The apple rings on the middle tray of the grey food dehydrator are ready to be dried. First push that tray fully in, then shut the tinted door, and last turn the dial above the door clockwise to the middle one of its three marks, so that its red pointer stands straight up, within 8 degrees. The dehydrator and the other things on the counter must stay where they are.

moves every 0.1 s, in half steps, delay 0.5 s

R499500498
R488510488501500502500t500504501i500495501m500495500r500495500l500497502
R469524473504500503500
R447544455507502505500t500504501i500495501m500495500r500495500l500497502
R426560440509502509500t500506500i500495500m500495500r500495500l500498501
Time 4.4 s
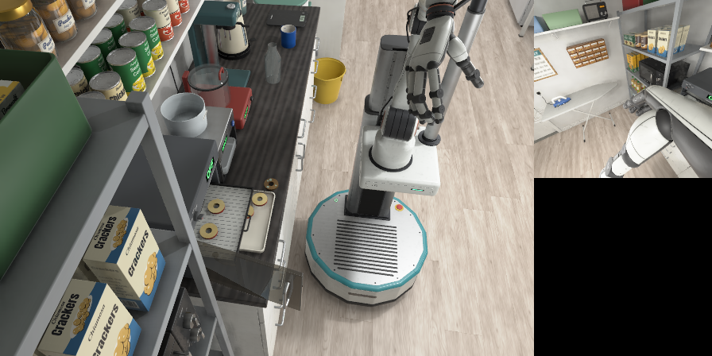C550 R604666446547574453423509437136t521485675i530648677m506649678r482650673l460647646e623688571

R417568434509502509500t500506500m500495500r500495500l500497502
R410574435506502508500t500505500i500496500m500495500r500495500l500495502
R410576439504502509500t500505500i500496500m500495500r500495500l500496502
R408576444504502509500t500506500i500496500m500495500r500495500l501500500
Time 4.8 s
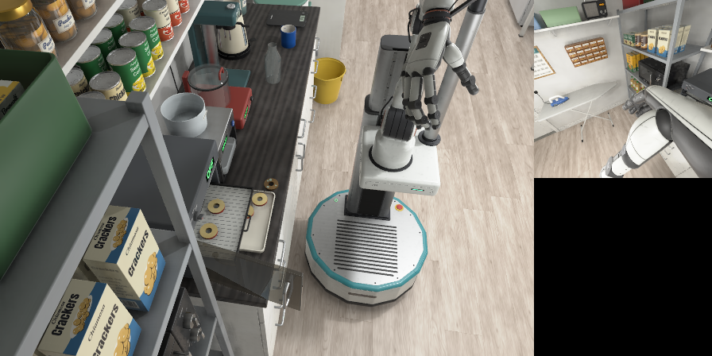C550 R600669442546576454422509438134t521488676i530643678m506645678r482645673l460644647e624687570

R409578446503502510500t500505500i500496500m500495500r500495500l500501500
R408582449502502513500t500505500i500496500m500495500r500495500l500496502
R409584455500504513500t500505500i500496500m500495500r500495500l500496502
R410586462498504514500t500505500i500496500m500495500r500495500
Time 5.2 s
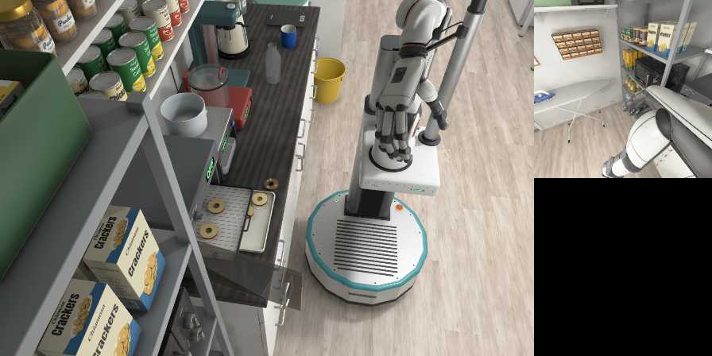C550 R582685428541582459422508438122t522495677i530638678m506638678r482639673l460638650e623683559

R411590468496506515500t500505500i500496500m500495500r500495500l500497501
R414592473493506517500t500505500i500496500m500495500r500495500l500496502
R416594483492508520500t500505500i500496500m500495500r500495500l500495502
R419598493492510524500t500505500i500496500m500495500r500495500l500495501
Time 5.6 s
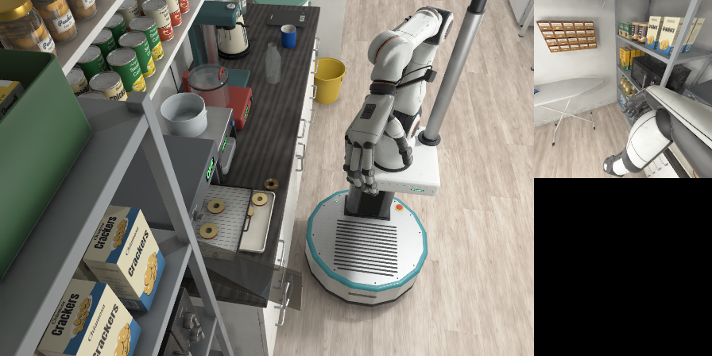C550 R560704415534586462422504438106t522503677i530631678m506631678r482631673l461636652e618678545

R423600502491512527500t500504500i500496500m500495500r500495500l500497501
R428600508489516528500t500504500i500496500m500495500r500495500l500494500
R434598515490518529500t500504500i500496500m500495500r500495500l500494500
R442594517493518530500t500504500i500496500m500495500r500495500
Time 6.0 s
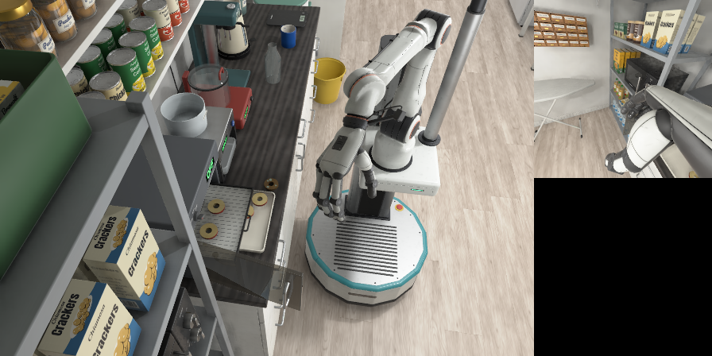C550 R543722409525588459421495439096t522509677i530627678m506625678r482626673l461631654e615677539

R446588522494518529500t500504500i500496500m500495500r500495500l500495500
R450586525496520529500t500504500i500496500m500495500r500495500l500494500
R451584528499522530500t500504500i500495500m500495500r500495500l500495500
R455584531503524530500t500504500i500495500m500495500r500495500l500495500
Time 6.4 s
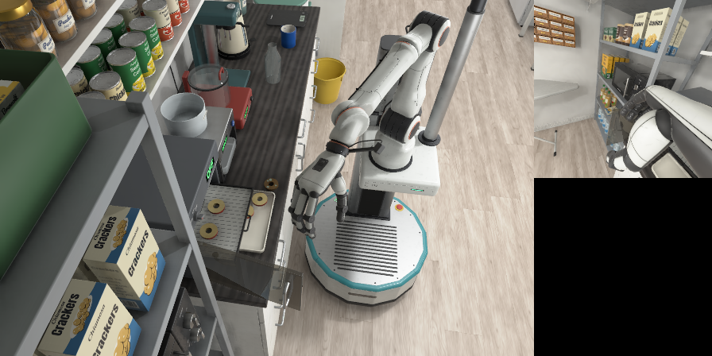C550 R523746409502588452418474449084t522515677i530621678m506618678r483618673l461622655e613677535

R459578531505524529500t500504500i500495500m500495500r500495500l500495500
R462574532505526529500t500504500i500495500m500495500r500495500l500495500
R464572531507526528500t500504500i500495500m500495500r500495500l500495500
R467570532509528527500t500504500i500495500m500495500r500495500l500495500
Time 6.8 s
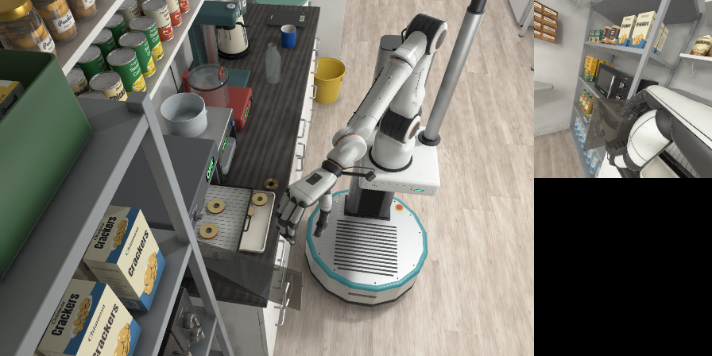C550 R512762413481585451419458459074t522519677i530616678m506613678r483613673l461616655e610676532

R467566532510528529500t500504500i500494500m500495500r500495500l500495500
R466564535510528531500t500504500i500494500m500495500r500495500l500495500
R463554534510524526500t500504500i500494500m500495500r500495500l500495500
R459540529509518522500t500504500i500494500m500495500r500495500l500495500
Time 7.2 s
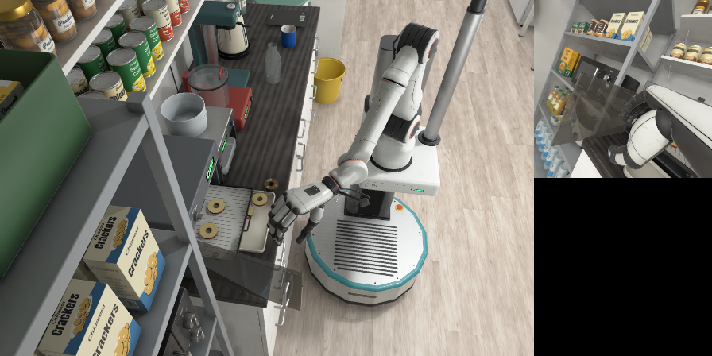C550 R501778420455579459423442473063t522524677i529610678m506606678r483606673l461609655e601677521

R459524520505512515500t500504500i500494500m500495500r500495500l500495500
R464512513504506507500t500505500i500494500m500495500r500495500l500495500
R477500507t500505500i500494500m500495500r500495500l500495500
R490498503t499505500i500494500m500495500r500495500l500495500
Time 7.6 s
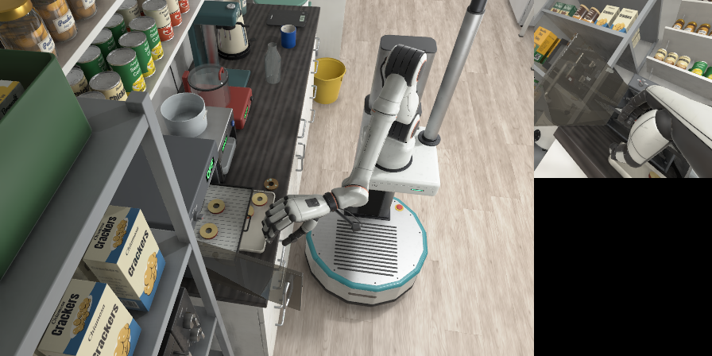C550 R492792428433570476432429483051t522529677i529602678m506599678r483600673l461603655e589683503

Rt499505500i500494500m500495500r500495500l500495500
Rt500505500i500494500m500495500r500495500l500495500
Rt500505500i500494500m500495500r500495500l500495500
Rt500505500i500494500m500495500r500495500l500495500
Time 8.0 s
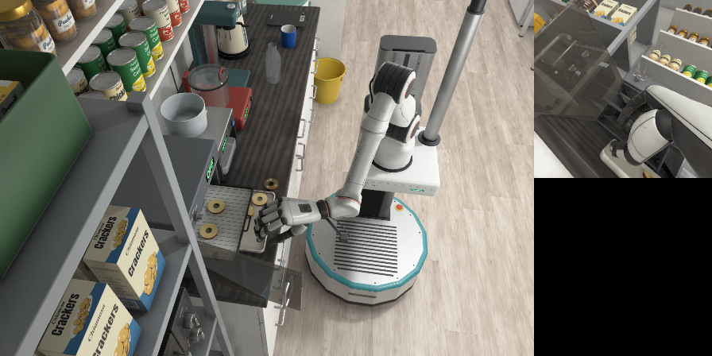C550 R483796432426565483437424485038t522534677i529594678m506593678r483593673l461596655e581690492

Rt500505500i500494500m500495500r500495500l500495500
R504496503t500505500i500495500m500495500r500495500l500495500
Rt500505500
Rt500505500
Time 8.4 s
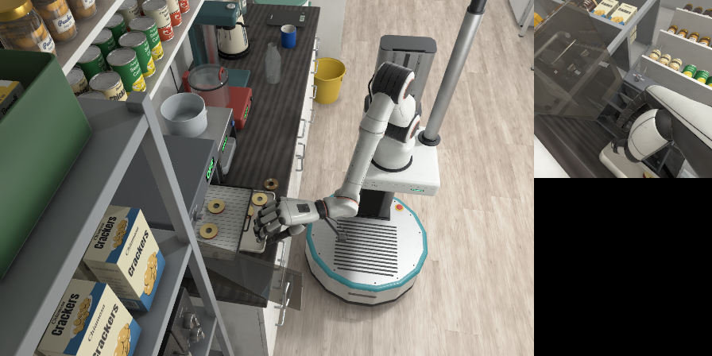C550 R483796432426565483437424485024t521541677i529586678m506586678r483586673l461589655e580690492

Rt500506500
Rt500506500
R499498503t500505498i500497498m500498499
R488496503498502501500t500502499i500499499m500499499
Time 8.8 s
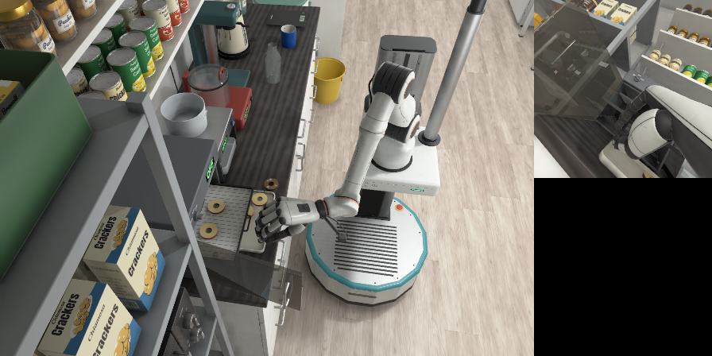C550 R483796432426565483437424485012t522546677i529580679m506580678r483580673l461583655e580690493

R478492504t499500500m499500500
R468494507m500501501
R458496509t500500501
R445500511
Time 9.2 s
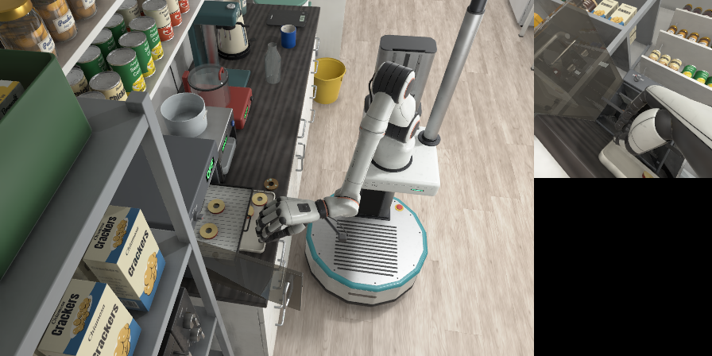C550 R483796432426565483437424485004t522553677i529579678m506579678r483579673l461582655e580690493

R435500514i500501501
R429498514r499501500
R427498515
R429498514r499502501
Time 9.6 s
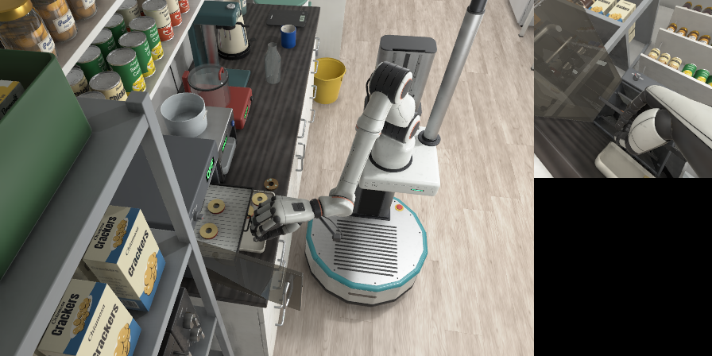C550 R476795434425564484437423486003t521554676i529578677m506579678r483578672l461582655e577690493

R432498515
R440496514r500502501
R450496511
R464496509
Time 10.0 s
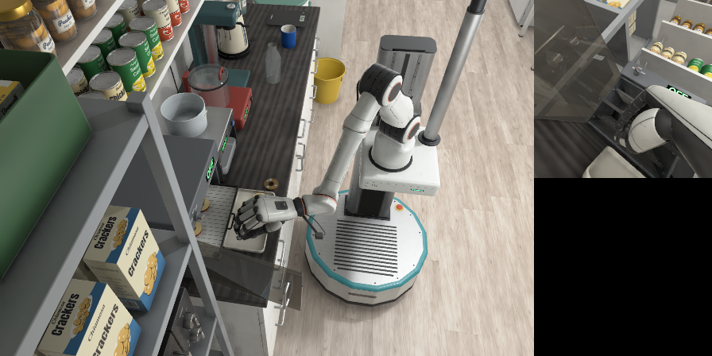C550 R463795436425564484437423486003t521554677i529579678m506579678r482578672l461582655e572692494

R477498507
R488498503
hold
hold
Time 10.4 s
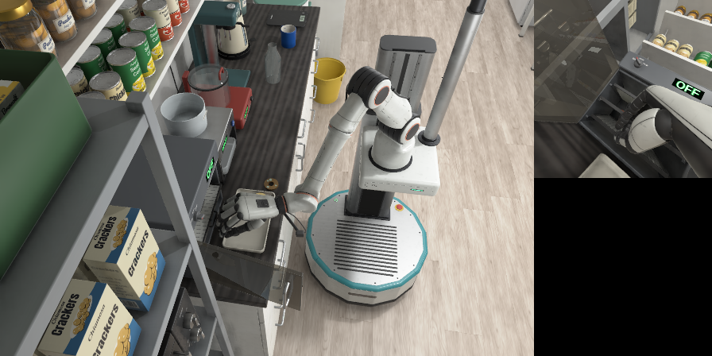C550 R447795439425565484437424486003t521554677i529579678m506579678r482579673l461582655e563696496

hold
Rr500501500
hold
R504496500
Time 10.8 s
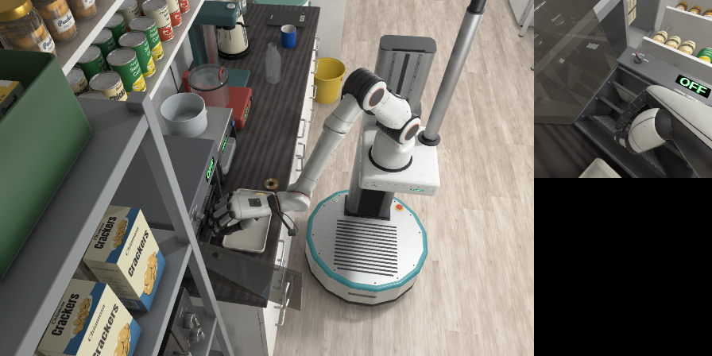C550 R444795439425564484437423486003t521554677i529579678m506579678r482580673l461582655e562697496

hold
Rr500499500
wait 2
R499498503
R495498503
R493498504
R492498502
R492498502
R490498503
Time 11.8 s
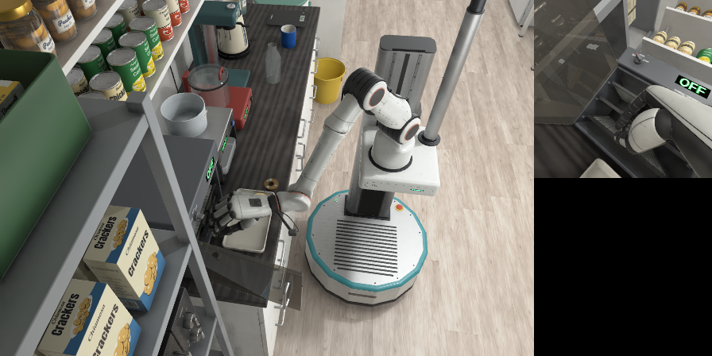C550 R444795439425564483437423486003t521554677i529579678m506579678r482580673l461582655e562697496

R491498504
R503498501r500502500
hold
Rr500503501
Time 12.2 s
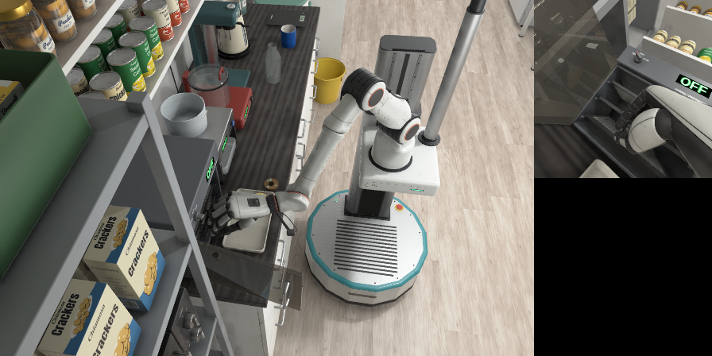C550 R442795439425564484437423486003t521554677i529579678m506579678r482579673l461582655e561698496

hold
R501498502
hold
hold
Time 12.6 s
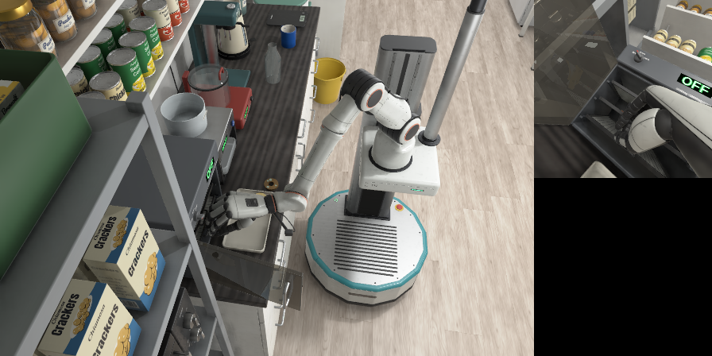C550 R441795439425564484438423486003t521554677i529579678m506579678r482579672l461582655e561698496

R509498500
R523498498
R543498501500498500500
R555500509500494500500r500499500
R560504531502486499500
R559508558502478499500
R554510578500472500500
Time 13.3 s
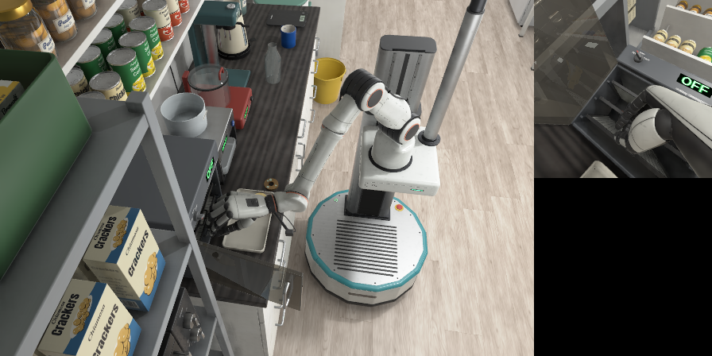C550 R442795439425564484437423486003t521554677i529579678m506579678r483580673l461582655e561698496

R545512587499470498500
R534512588500470496500
R528510589500472496500
R527510592500472496500
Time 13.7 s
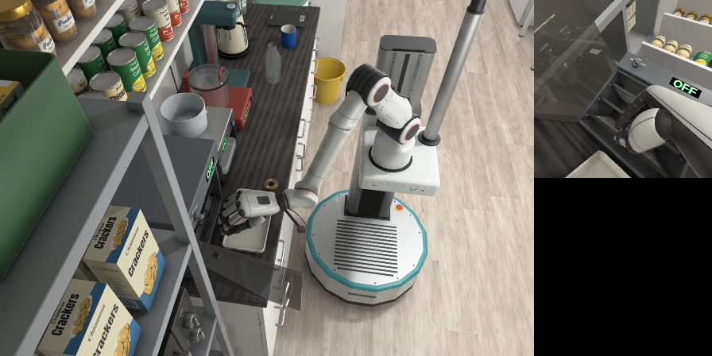C550 R452796442426564480438423482003t521554677i529579678m506579678r483580673l461582655e565694499

R529508595500472496500
R535504599500474496500
R545502605500476496500
R557500608502476495500
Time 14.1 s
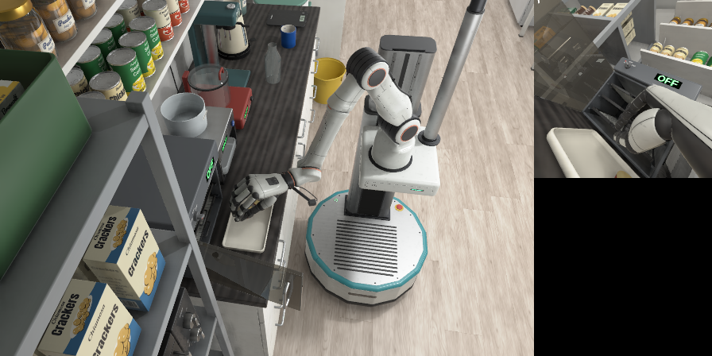C550 R462798458431564466443423469003t521554677i529579678m506579678r482579673l461582655e565690512

R565500606504478494500
R565508593505482493500
R556518573505486491500
R539524548
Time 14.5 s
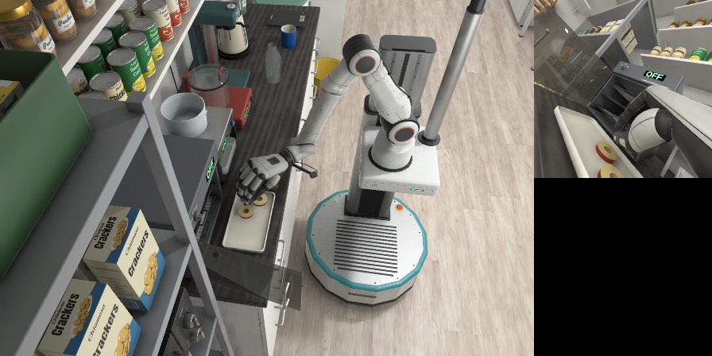C550 R470800481442566452450425457003t521554677i529579678m506579678r482579673l461582655e563689532

R519526522503496496500
R507520505
hold
hold
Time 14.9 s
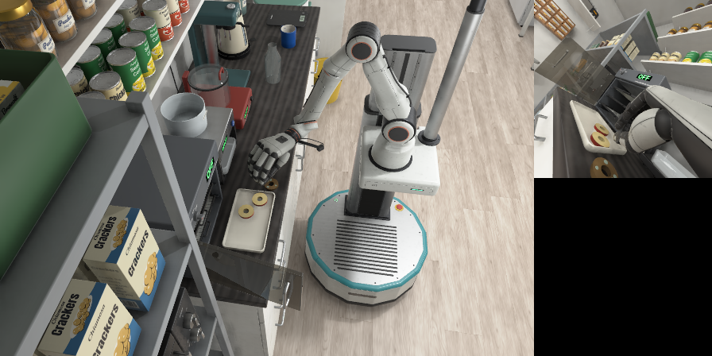C550 R482801500450568446455427449003t521554677i529579678m506579678r482579673l461582655e567688542

hold
hold
hold
R499500498
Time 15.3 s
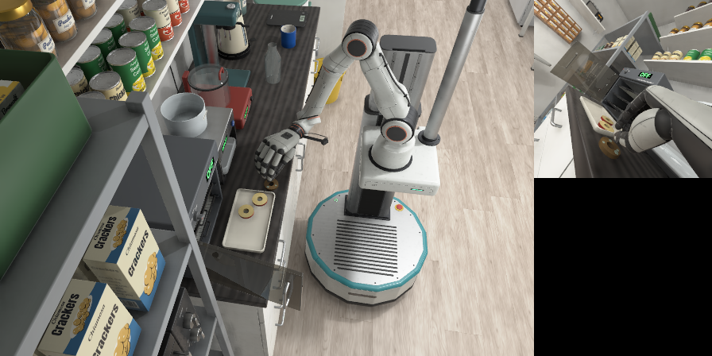C550 R488806506454570445455429446003t521554677i529579678m506579678r482579673l461582655e565689547

hold
hold
R502500499
hold
hold
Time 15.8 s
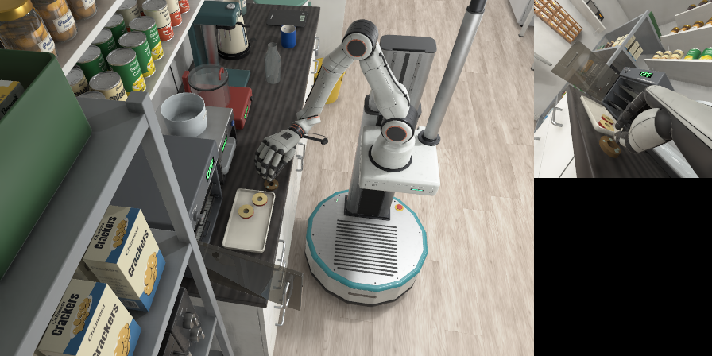C550 R488806506455571446454429446003t521554677i529579678m506579678r483579673l461582655e565689547

R503502496
R506506495
R505510493
R504510494
R503510496
R502510499
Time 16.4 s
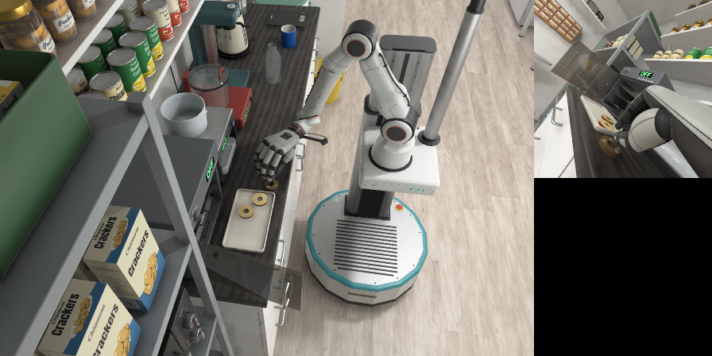C550 R488806506455571446454429446003t521554677i529579678m506579678r482579673l461582655e565690547

R502510499
R502510499
R502510499
R502510499
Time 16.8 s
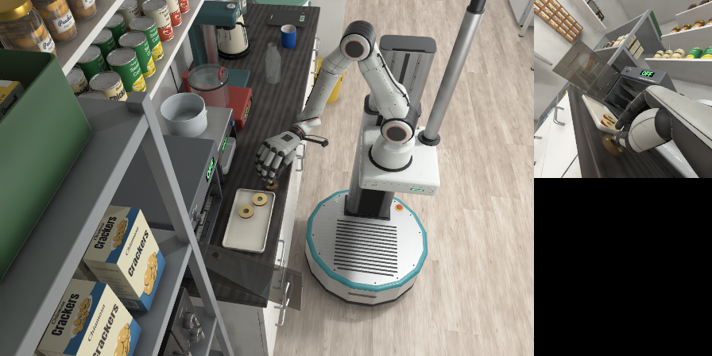C550 R488808505455571446454429446003t521554677i529579678m506579678r482579673l461582655e563690547

R502498499t499496501
hold
Rt499494501
hold
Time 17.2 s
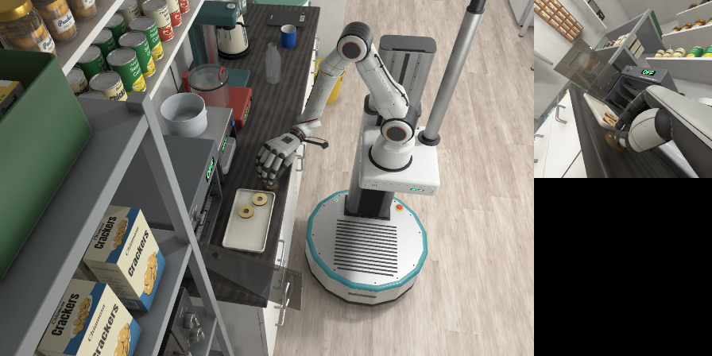C550 R488811505455571446454429446001t522557676i529579678m506579678r483579673l461582655e561692549

hold
Rt500496501
Rt500496501
R501502502
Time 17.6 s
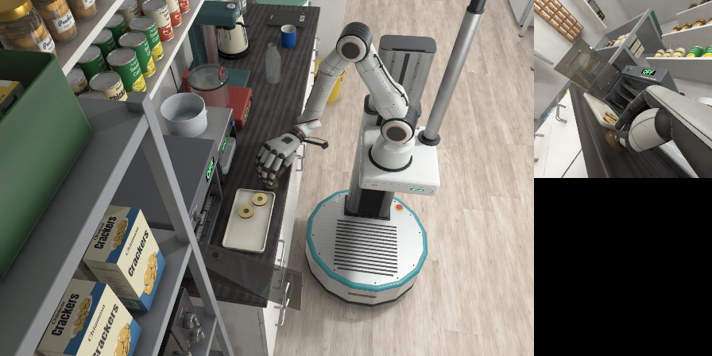C550 R488811505455571446454429446002t521555676i529579678m506579678r482579673l461582655e561692548

R503504505
R506504522t500495502
R509502542t500494502
R511502559t499493502
R513502567t499492502
R514502571
R514502571t498492502
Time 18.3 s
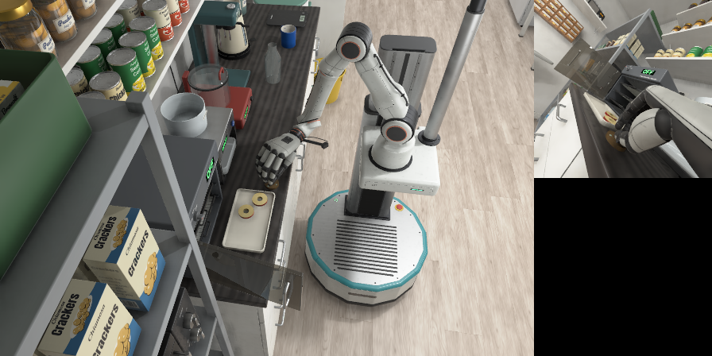C550 R489811507455571446455429446000t522557676i529579678m506579678r482579673l461582655e561692550

R514504571t498492502
R514504571t498491502
R514502571
R514502571t498490502
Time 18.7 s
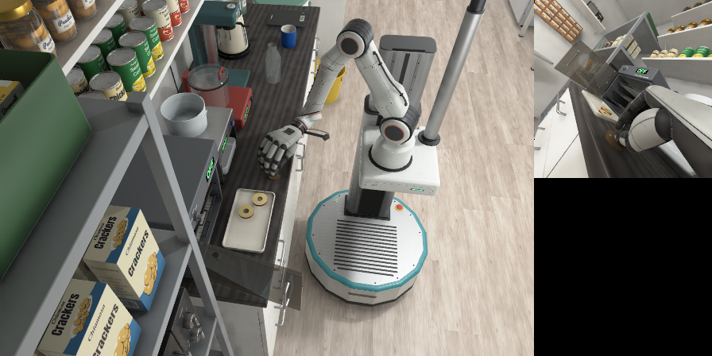C550 R491811521454570446455429446001t522556676i529579678m506579678r482579673l461582655e564693558

R513504572
R513504572t498490502
R514504571t498489502
R515504566500500500500
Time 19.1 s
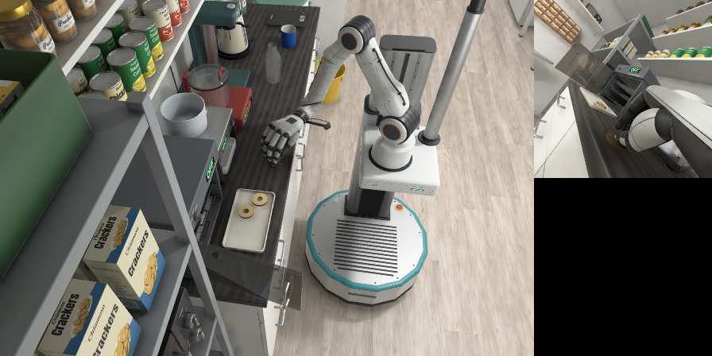C550 R494811537454570446455429446001t522556677i529579678m506579678r483579673l461582655e566695566

R512504556
R508504543t497488502
R504504522
R502504508
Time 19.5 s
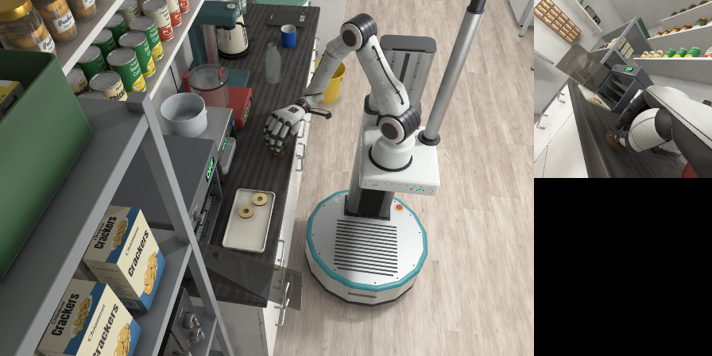C550 R497811552455571446455429446001t522556676i529579678m506579678r482579673l461582655e569698573

Rt497487503
hold
R502502499t498486503
R499492498
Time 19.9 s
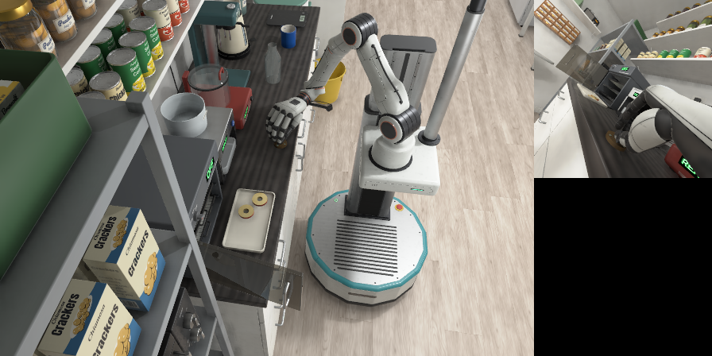C550 R499811562454570445455429446001t522556676i529579678m506579678r482579673l461582655e571700578

R497480495
R489470477501502502500
R478464455500504504500t500500501
R463470424498506505500t502509499
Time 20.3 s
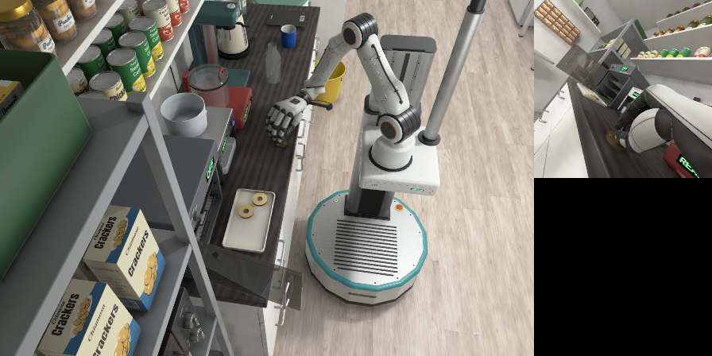C550 R499811562455571446455429446002t521556676i529579678m506579678r482579673l461582655e571700577

R452480401499508507500t502511498
R446490384500510509500
R447494381500510509500
R450496380500510509500
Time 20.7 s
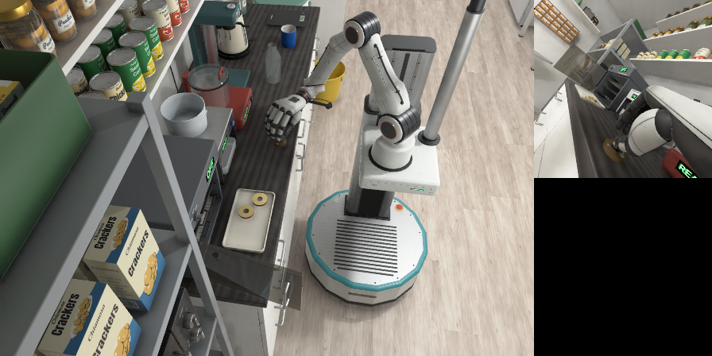C550 R497806559453570446454429446015t519543679i529579678m506579678r482579673l461582655e572697574

R451496377502510508500
R455496375504512507500
R457498376503514505500
R465498377503514505500
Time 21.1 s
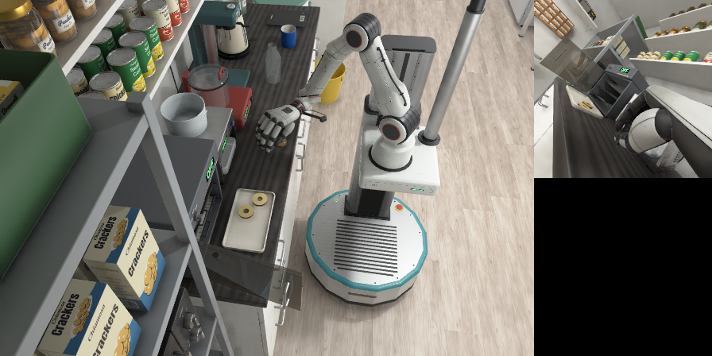C550 R484802535447568450454427449004t521554677i529579678m506579678r482579673l461582655e568691559

R468498380505516506500
R475498385507518505500
R481498392506520504500
R486496398507522501500
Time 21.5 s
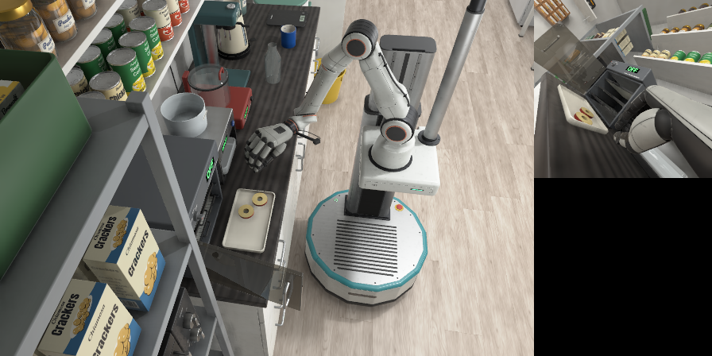C550 R475802512441567455453426451004t521554677i529579678m506579678r483579673l461582655e565690548

R486498402507522501500
R486496407507524501500
R486496411506526499500
R487494415507526496500
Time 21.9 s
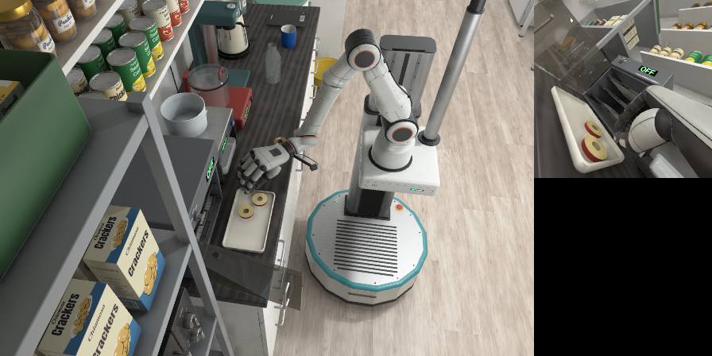C550 R467802484434568467448428455004t521554677i529579678m506579678r482579673l461582655e565688527

R489496418507526496500
R490496420506528495500
R491494422505528493500
R492494424505526491500
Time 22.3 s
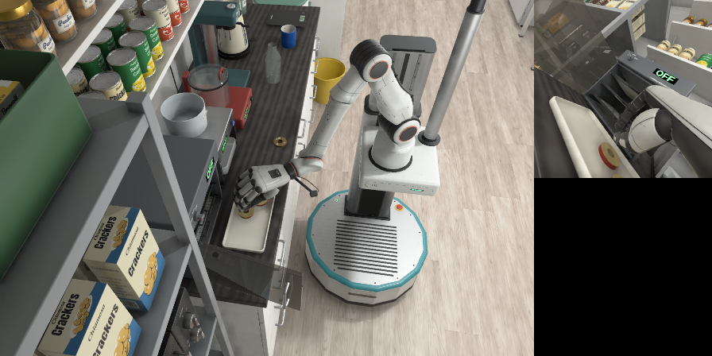C550 R464801467431570481440430461004t521554677i529579678m506579678r482579673l461582655e568687516

R493494426504526489500
R494494427503526488500
R494496429504524485500
R494502438504522485500
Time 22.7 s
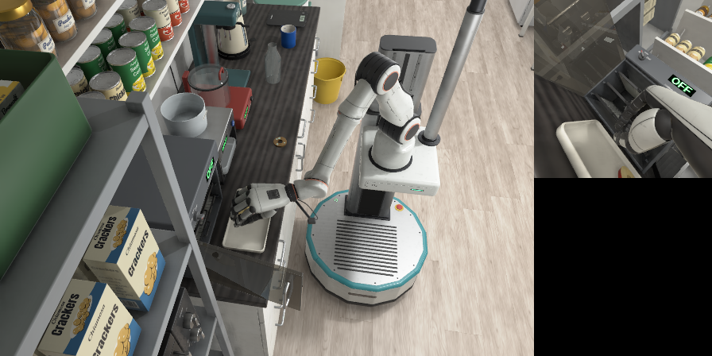C550 R461801450432573498430434471004t521554677i529579678m506579678r483579673l461582655e571689503

R497510448502518486500
R501524466501512488500
R502534486501506493500
R502532499
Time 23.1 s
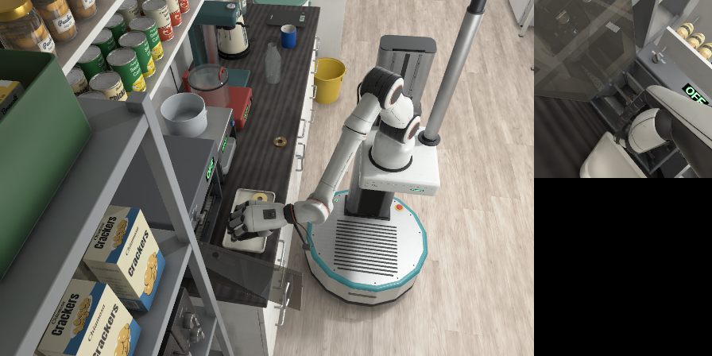C550 R460801433442580514419444486004t521554677i529579678m506579678r483579673l461582655e572695489

R502524504
R503514505
hold
R501498502
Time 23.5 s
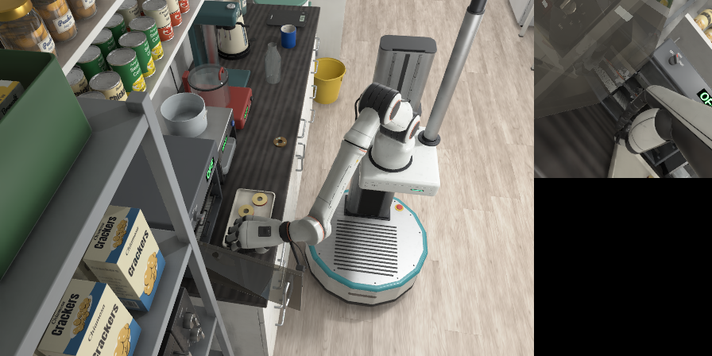C550 R460805426451585521413451494004t521554677i529579678m506579678r483579673l461582655e570700483

hold
hold
hold
hold
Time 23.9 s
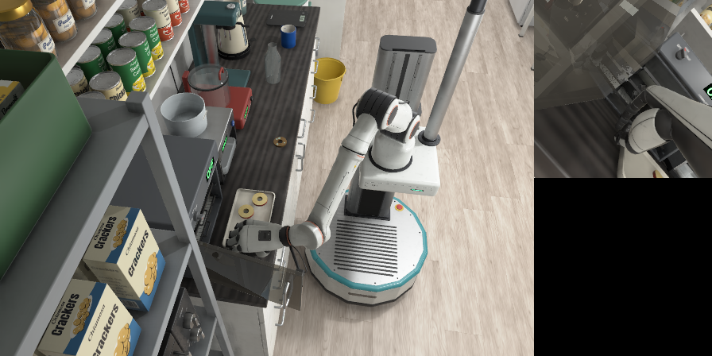C550 R460810426451585521413451494004t521554677i529579678m506579678r483579673l461582655e569703480

R502496504
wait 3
R503498510
R505498520
R509498531
R510498539
R512498552
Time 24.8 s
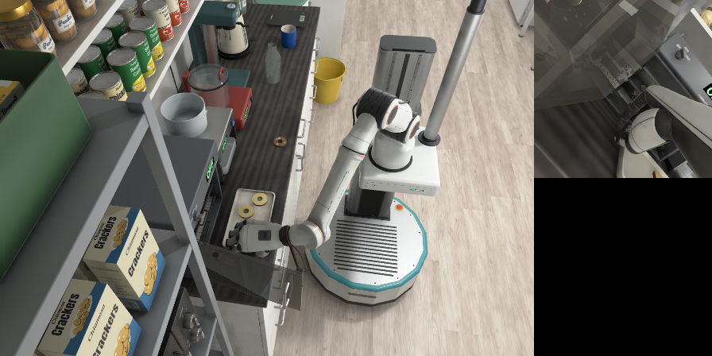C550 R460810426451585521413451494004t521554677i529579678m506579678r483579673l461582655e569703481

R512498561
R515498566
R515498566
R515498566
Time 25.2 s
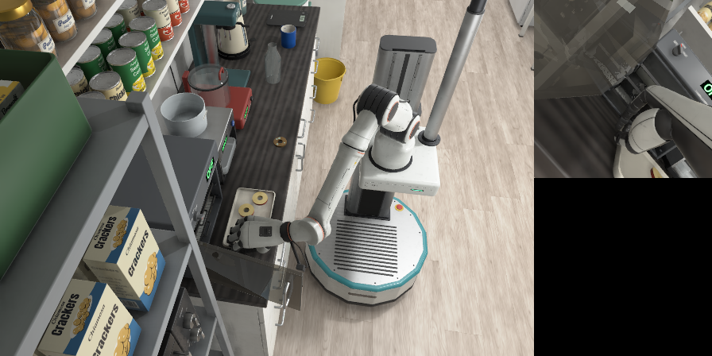C550 R461810432451585521413451494004t521554677i529579678m506579678r483579673l461582655e570700484

R514498569
R515498566
R515498566
R515500566
